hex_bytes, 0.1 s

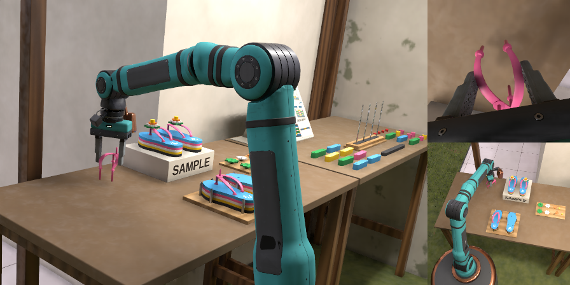R -261 456 1466, 0 100 0, -99 0 13, 57. Camera 526, 3 25 97, 99 -11 0

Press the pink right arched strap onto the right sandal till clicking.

7F374D74580180079791B
